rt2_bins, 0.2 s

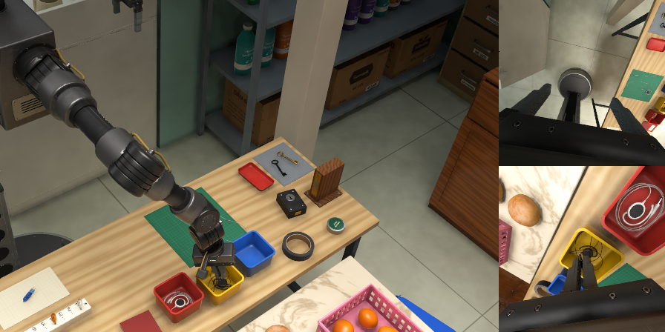R 282 -741 101, 24 -9 -97, -71 67 -23, 6. L 457 -4 475, 0 0 -100, 0 -100 0, 110. Camera -514 -1579 1673, 51 50 -70, 76 -64 10

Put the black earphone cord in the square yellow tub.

0 133 139 112 120 135 170 255 128 128 128 128 128 128 0
